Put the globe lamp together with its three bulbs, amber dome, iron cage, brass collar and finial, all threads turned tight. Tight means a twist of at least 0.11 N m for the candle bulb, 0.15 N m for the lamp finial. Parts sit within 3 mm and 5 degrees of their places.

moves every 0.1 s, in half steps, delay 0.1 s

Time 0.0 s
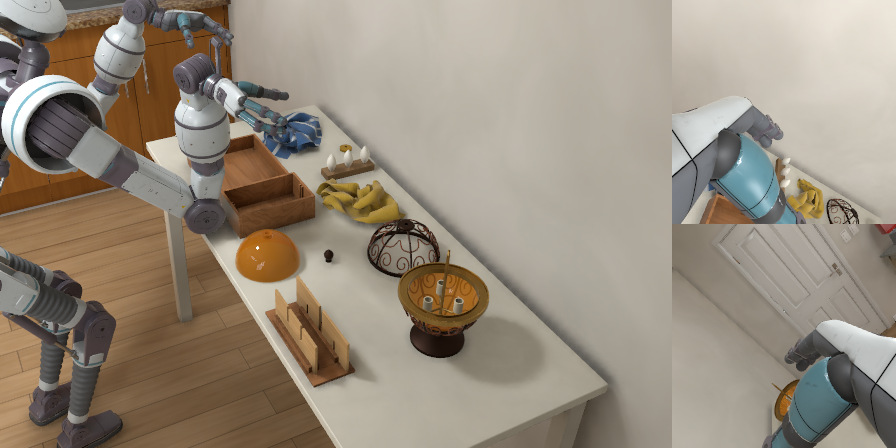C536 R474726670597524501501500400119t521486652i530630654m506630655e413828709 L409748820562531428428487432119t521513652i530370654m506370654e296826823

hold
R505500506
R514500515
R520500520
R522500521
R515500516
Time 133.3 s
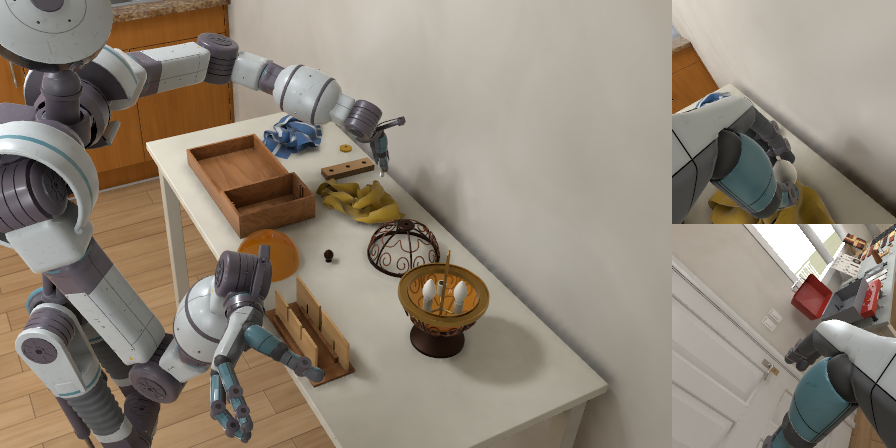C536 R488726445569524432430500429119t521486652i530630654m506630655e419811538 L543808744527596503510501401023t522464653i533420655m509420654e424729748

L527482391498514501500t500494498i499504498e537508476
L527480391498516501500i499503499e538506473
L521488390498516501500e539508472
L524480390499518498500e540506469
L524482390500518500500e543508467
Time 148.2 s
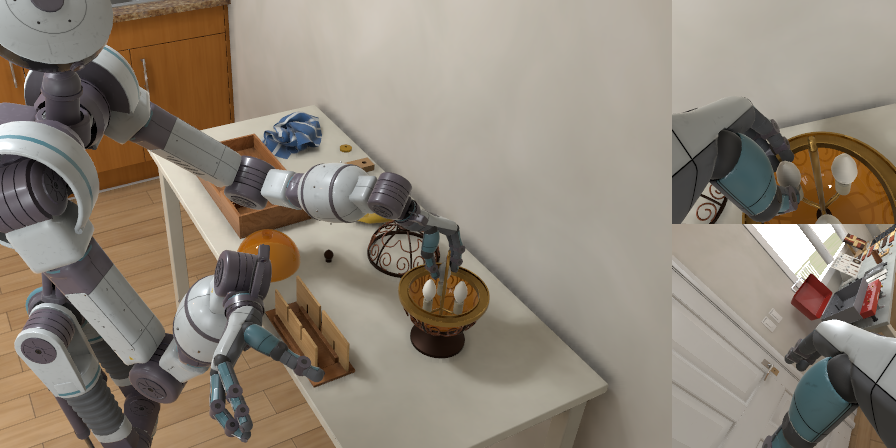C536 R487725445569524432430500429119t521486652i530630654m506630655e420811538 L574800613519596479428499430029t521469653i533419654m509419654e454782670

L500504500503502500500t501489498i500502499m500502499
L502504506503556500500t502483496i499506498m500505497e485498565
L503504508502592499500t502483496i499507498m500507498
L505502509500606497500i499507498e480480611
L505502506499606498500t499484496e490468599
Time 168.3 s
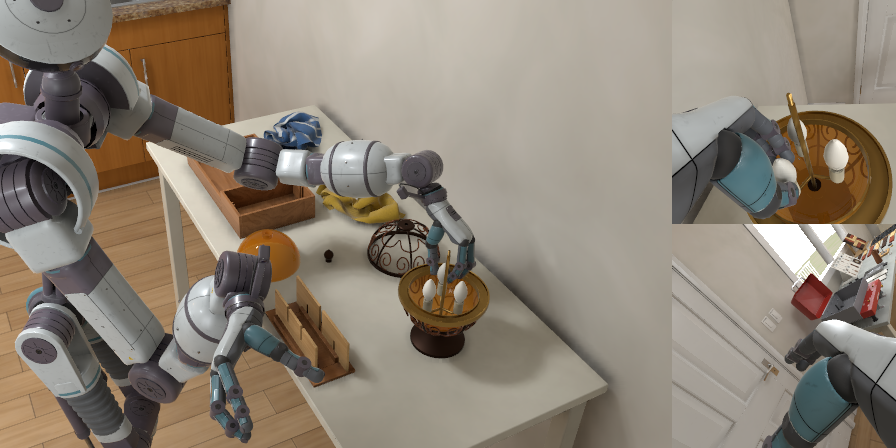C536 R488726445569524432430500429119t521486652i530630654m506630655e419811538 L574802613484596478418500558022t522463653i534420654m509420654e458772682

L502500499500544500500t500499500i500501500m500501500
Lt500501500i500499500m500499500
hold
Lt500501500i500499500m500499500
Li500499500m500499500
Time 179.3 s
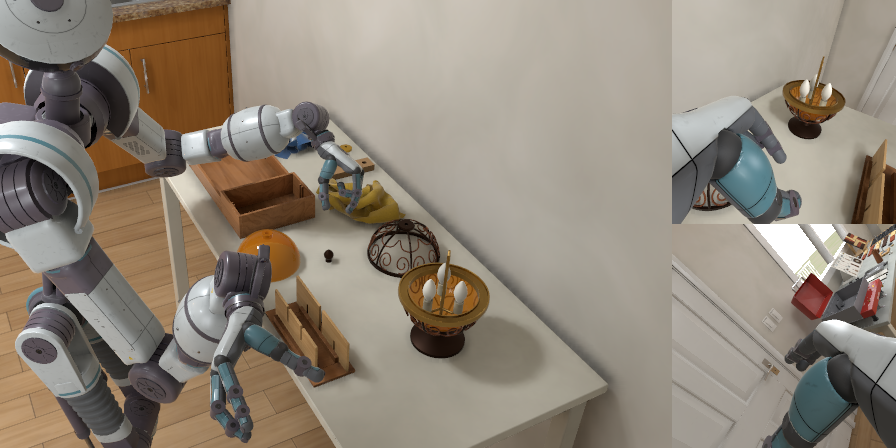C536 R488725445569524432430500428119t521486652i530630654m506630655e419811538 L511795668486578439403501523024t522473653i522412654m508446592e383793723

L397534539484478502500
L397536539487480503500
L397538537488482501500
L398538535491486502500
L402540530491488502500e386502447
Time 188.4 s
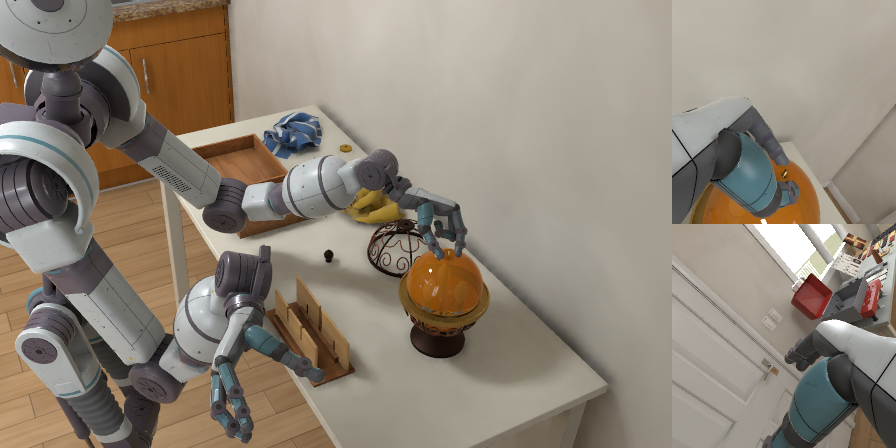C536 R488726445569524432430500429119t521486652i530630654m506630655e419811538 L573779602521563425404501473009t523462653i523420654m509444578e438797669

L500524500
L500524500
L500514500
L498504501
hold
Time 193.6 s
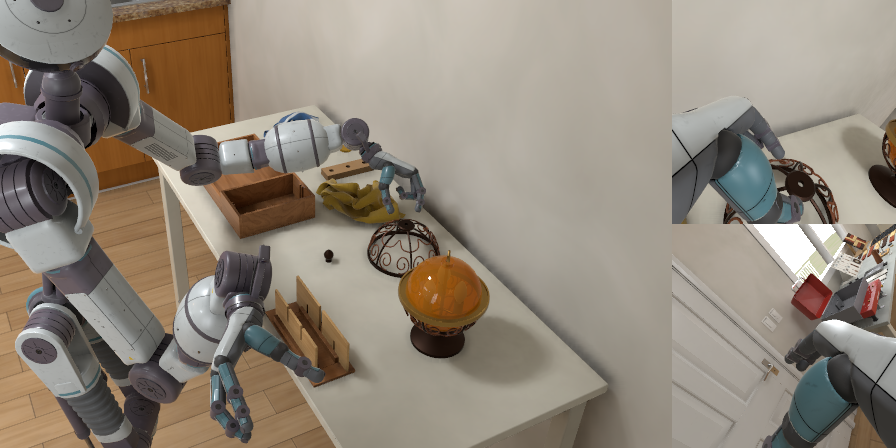C536 R488726445569524432430500429119t521486652i530630654m506630655e419811538 L556813694510568427401499486035t521480653i522404654m509446593e413790713

L498518478502500499500
L500528467
L503530465
L505524471
L503518480
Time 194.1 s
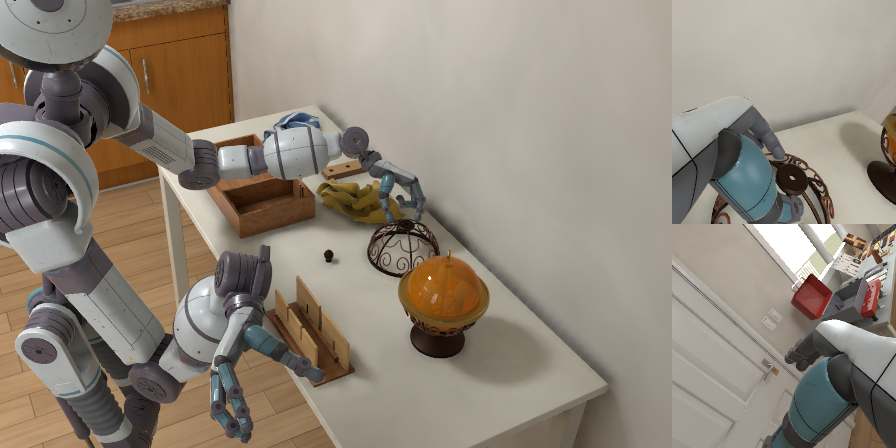C536 R488726445569524432430500429119t521486652i530630654m506630655e419811538 L556817688510568428401500486035t521480653i522404654m509446593e413793710

L501510492
L500504497
hold
Lt500497500i500501500
Lt500493500i500504500
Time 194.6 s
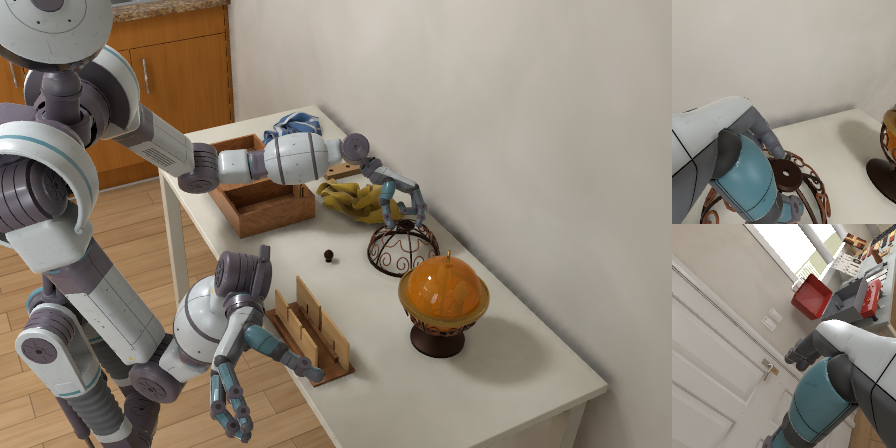C536 R488726445569524432430500429119t521486652i530630654m506630655e419811538 L557820686510568428401500486035t521480653i522404654m509446593e413794709

Lt500490500i500508500
Lt500489500i501510500
Lt500490500i501510500
Lt500499500i500502500m500500499
Lt501492498i501510498m500500497
Lt501484495i502517496m500501496
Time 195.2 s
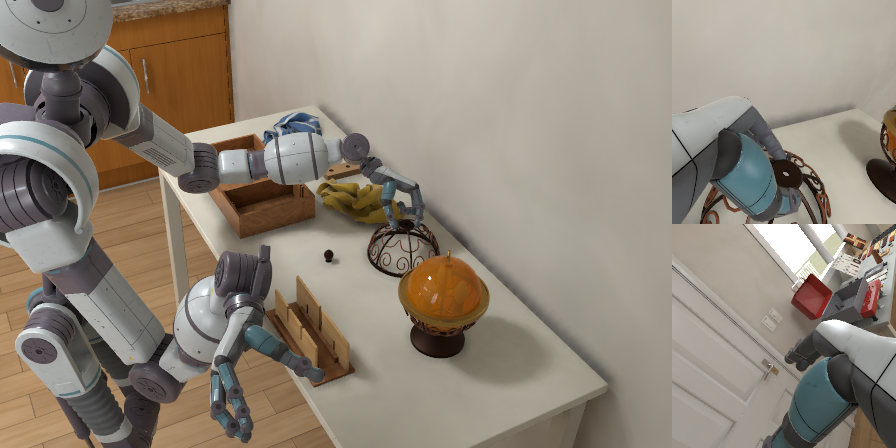C536 R488726445569524432430500429119t521486652i530630654m506630655e419811538 L557820686510568428401500486023t521471654i522410655m509446593e413794709

Lt502482495i503519495m500500496
Lt501479495i503521495m500500496
Lm500500496
Lm500500496
Lm500500496
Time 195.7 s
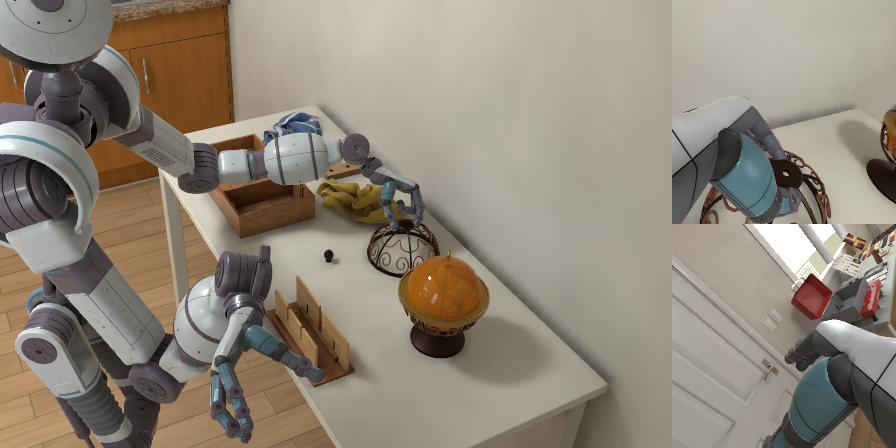C536 R488726445569524432430500429119t521486652i530630654m506630655e419811538 L557820686510568428401500486021t522470653i522411654m509446587e413794709

L500498500
L500488500m500500496
L500472500
L500450500
L498434501t504480496m500499498
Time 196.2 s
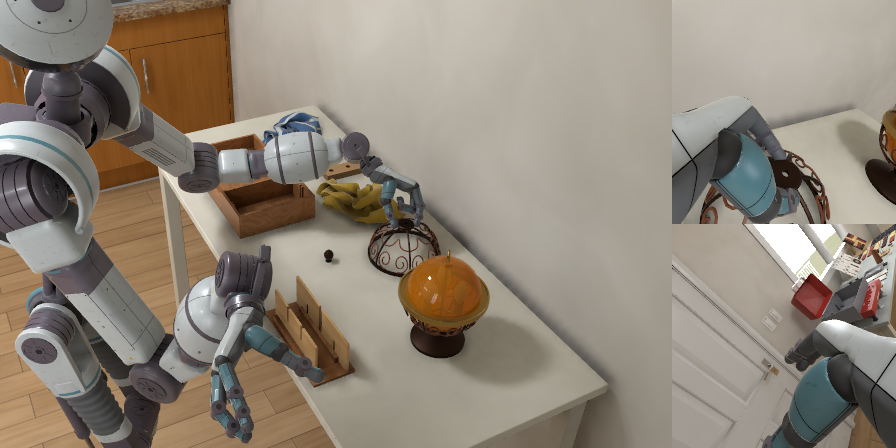C536 R488726445569524432430500429119t521486652i530630654m506630655e419811538 L557818685510568428401500486021t520470653i522411654m509446581e413793709

L497416500500498500500
L497402500
L501396494500498500500
L502398486500498500500
L503404475500496500500
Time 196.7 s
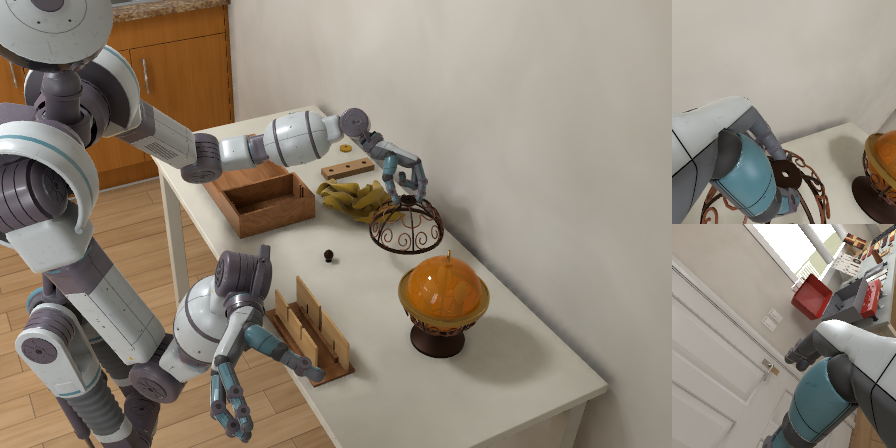C536 R488725445569524432430500429119t521486652i530630654m506630655e419811538 L557796685511569428401500484022t520470653i522411654m509445579e414788715

L506406465500496500500t505479495i503520496m500499499
L506414452498496501500
L509420443500494500500
L511428433500494500500
L513434425500494500500
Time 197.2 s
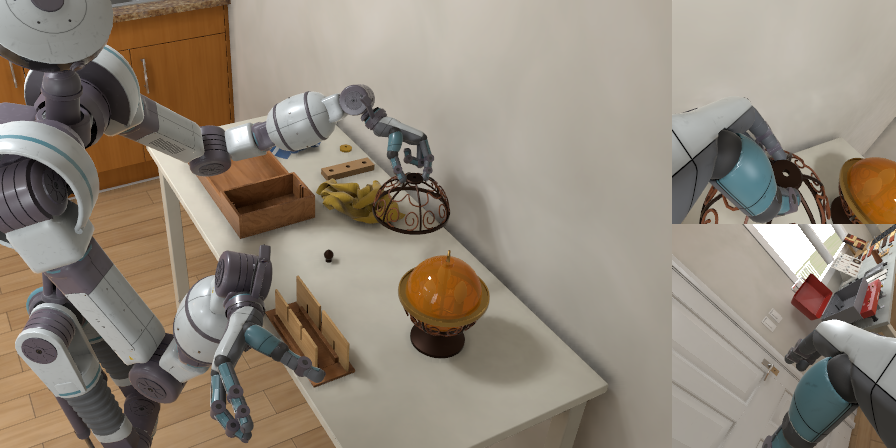C536 R488726445569524432430500429119t521486652i530630654m506630655e419811538 L559774675514569429402500480022t521470653i522411655m509444578e420784716

L515438415499492498500
L516440409499492498500
L517440404500492500500
L517440404500490500500
L515440402500490500500
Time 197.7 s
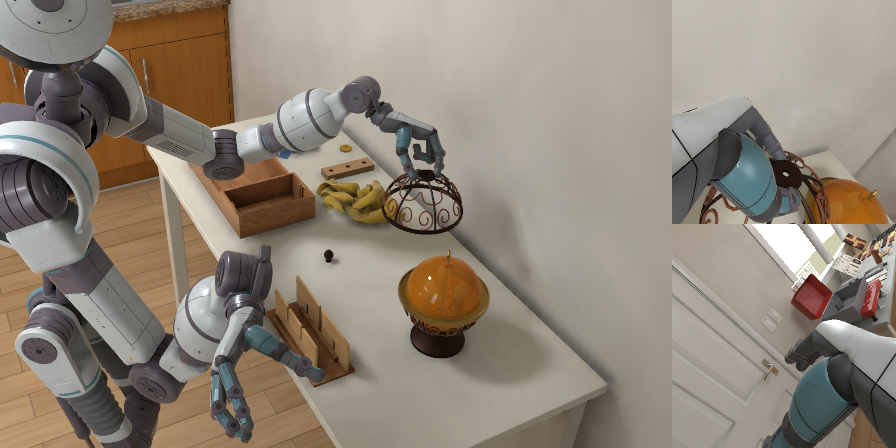C536 R488726445569524432430500429119t521486652i530630654m506630655e419811538 L563760656519569430403500474022t521470653i522411655m509444578e432782708

L515440405500490500500
L517438404500490500500
L517442404500492500500
L516448407500492500500
L515452415499494498500
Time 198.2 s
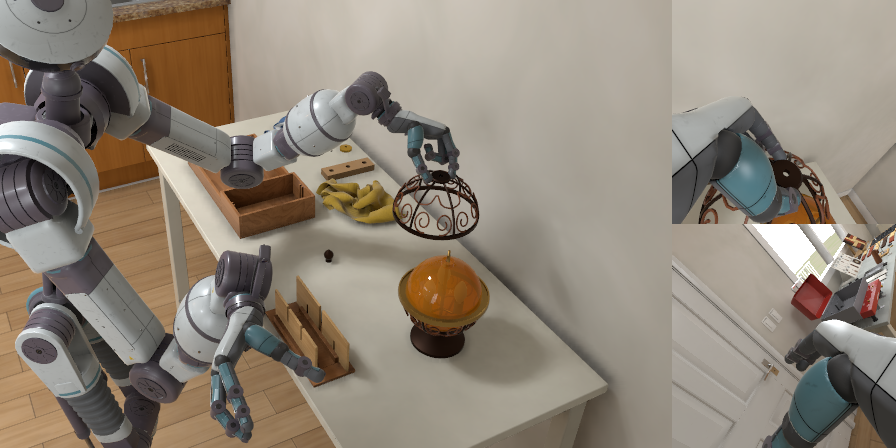C536 R488726445569524432430500429119t521486652i530630654m506630655e419811538 L568743628525569432406500465022t521470653i522411655m509444578e447779693

L513466422499494498500
L512482430500496500500
L510502441500496500500
L509518450500496500500
L506542462
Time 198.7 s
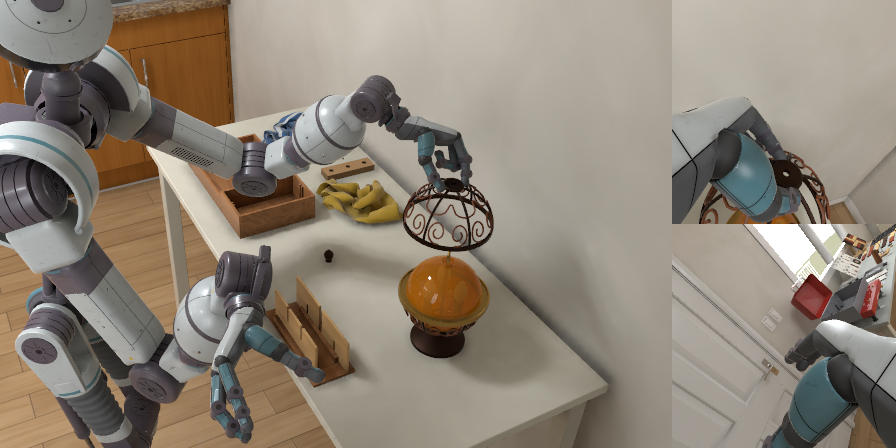C536 R488726445569524432430500429119t521486652i530630654m506630655e419811538 L572737609529569433408500460022t522470653i522411655m509444578e456775679

L504560472500496500500
L502578483
L501582492499496498500e463540498
L499582498e462538504
L498576501499496498500e464534503
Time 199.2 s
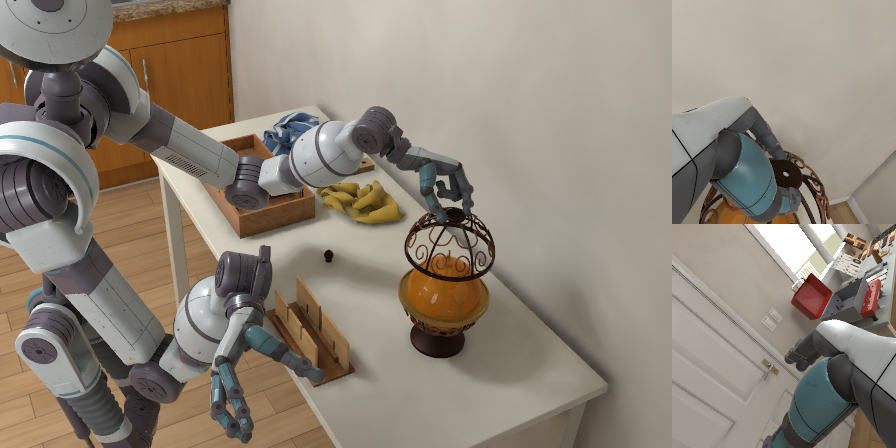C536 R488726445569524432430500429119t521486652i530630654m506630655e419811538 L573751602530569434409499458022t522470653i522411655m509444578e451783675

L498568501
L498558501500498500500
L498544501
L500530500
L500514500
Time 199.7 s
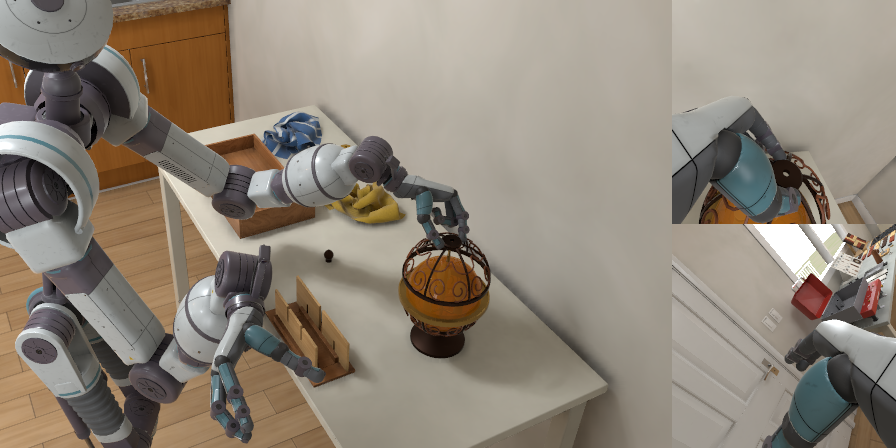C536 R488726445569524432430500429119t521486652i530630654m506630655e419811538 L573770602532569435410500456022t522470653i522411655m509444578e444790675

hold
L498498501
hold
hold
L496500501500496500500
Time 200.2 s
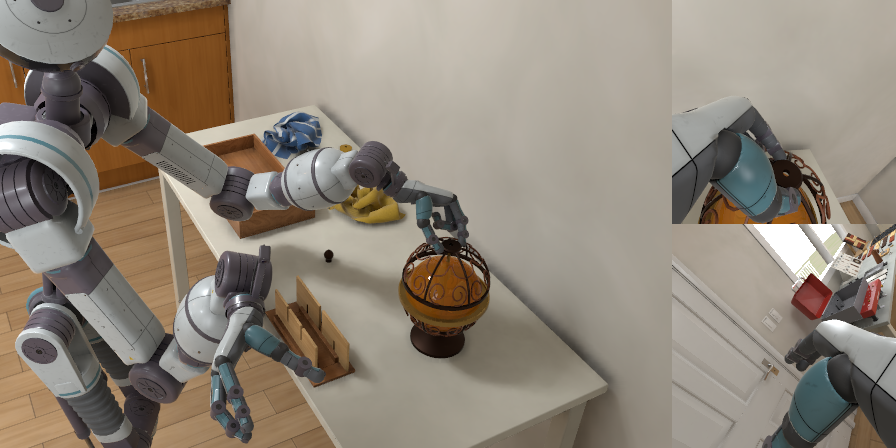C536 R488726445569524432430500429119t521486652i530630654m506630655e419811538 L573772602532569435410500456022t522470653i522411655m509444578e443791675

L494502502500492497500
L494508502
L497512502
L498518501
L500522500
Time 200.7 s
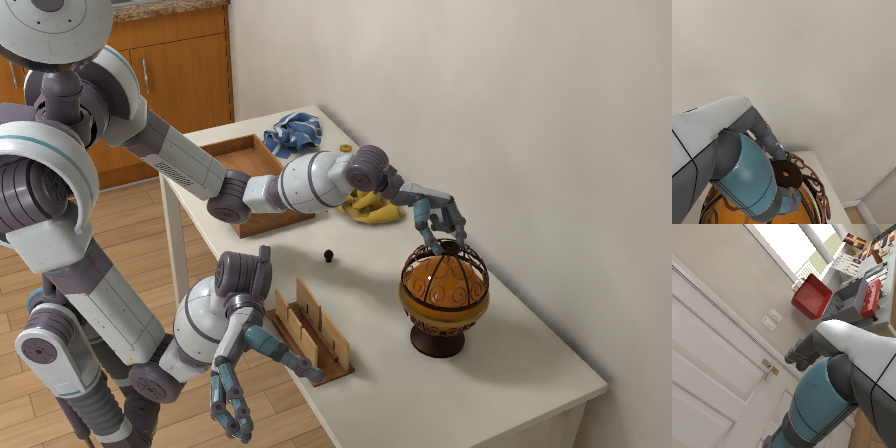C536 R488726445569524432430500429119t521486652i530630654m506630655e419811538 L573774602535568436412501453022t522470653i522411655m509444578e441793674

L500524500
L500520500
L498512501
hold
L498498501
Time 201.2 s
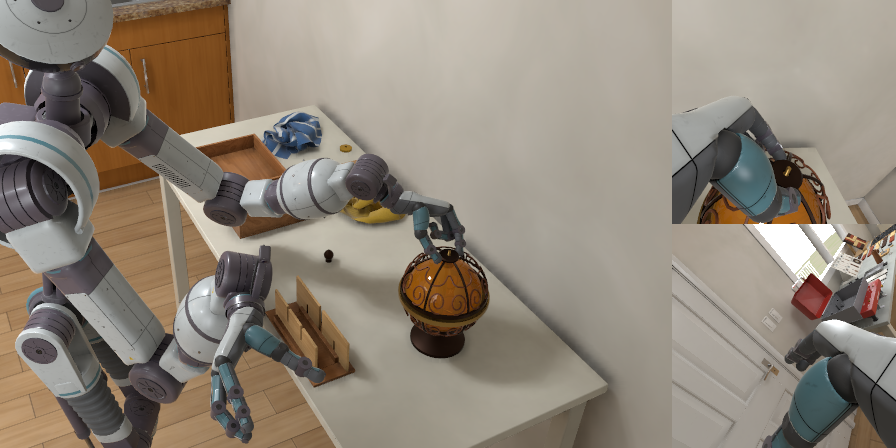C536 R488726445569524432430500429119t521486652i530630654m506630655e419811538 L573780602535568436412501453022t522470653i522411655m509444578e438795674

hold
hold
L500498500497500500500
L500500500
L500504500
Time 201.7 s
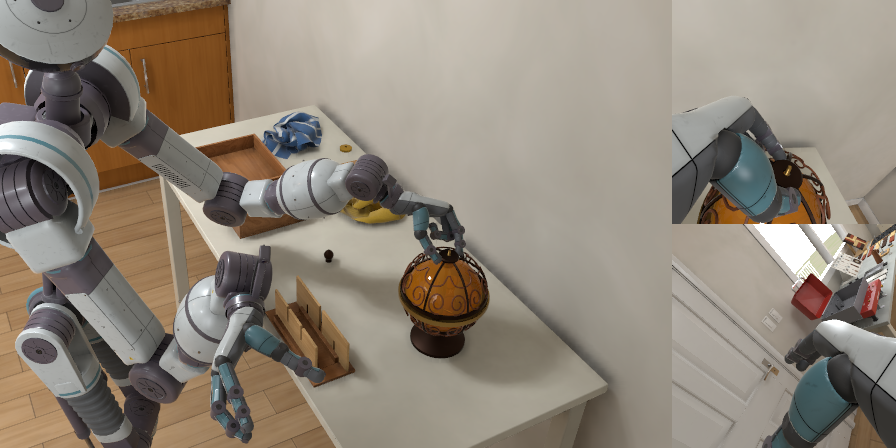C536 R488726445569524432430500429119t521486652i530630654m506630655e419811538 L573780602535568436412501453022t522470653i522411655m509444578e438795674

L498506501
L498506501
L498508501
hold
hold
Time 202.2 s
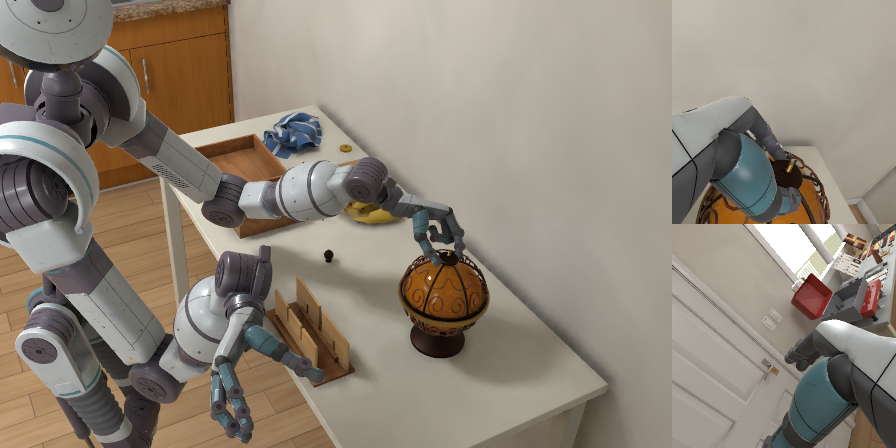C536 R488726445569524432430500429119t521486652i530630654m506630655e419811538 L573782602535568435412500453022t522470653i522411655m509444578e437796673

hold
L500500500t502490498i501510498
Lt501500500i500501500
Lt500501500i500499500
hold
Lt500501500i500499500
hold
Lt500505500i499496500m500500501
Lt500509500i499492500m500501506
Lt500508500i500493500m500501507
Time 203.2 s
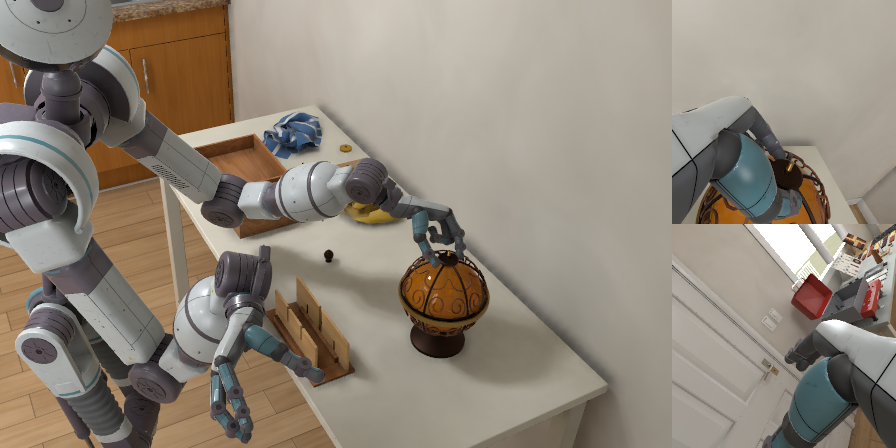C536 R488726445569524432430500429119t521486652i530630654m506630655e419811538 L573782602535568435412500453029t522475653i521407655m509444579e437796673

Li500497500m500500507
Lt500501500i500501500m500500507
Lm500500507
Lm500501506
hold
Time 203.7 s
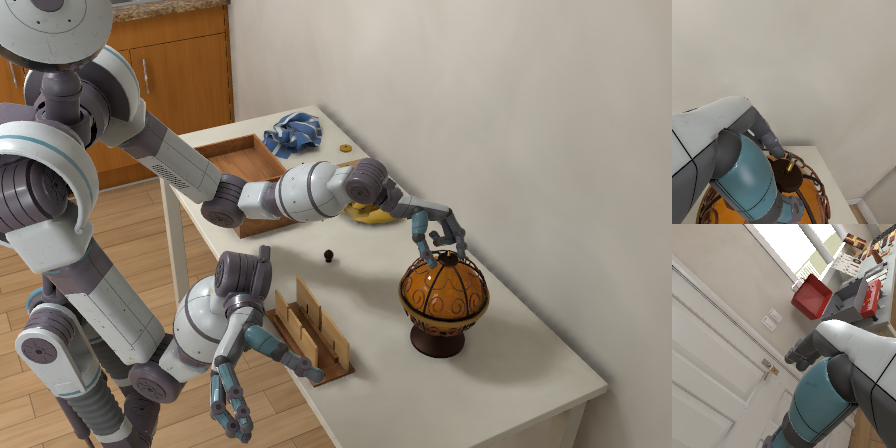C536 R488726445569524432430500429119t521486652i530630654m506630655e419811538 L573782602535568435412500453036t521481653i521403655m509445591e437796673

L500492500
L500480500e509492508
L499462498
L500450500
L499448498
